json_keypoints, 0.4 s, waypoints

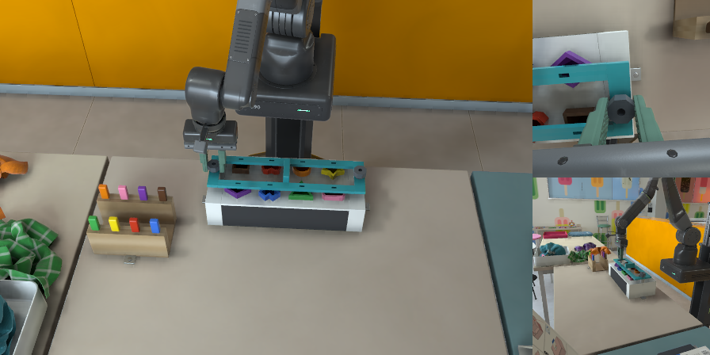R 467 -126 120, 0 0 -100, 6 -100 0, 26. Base. Camera 1396 104 1125, -67 -8 -74, -11 99 0
{"arm": {"points": [467.4, -126.0, 240.4, 465.8, -102.7, 120.4, 468.8, -149.0, 120.3]}, "base": [0.0, 0.0, 0.000]}

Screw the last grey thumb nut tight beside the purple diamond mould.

{"arm": {"points": [468.1, -125.5, 239.8, 465.8, -94.6, 119.9, 470.0, -156.0, 119.8]}, "base": [-0.1, 0.1, 0.000]}
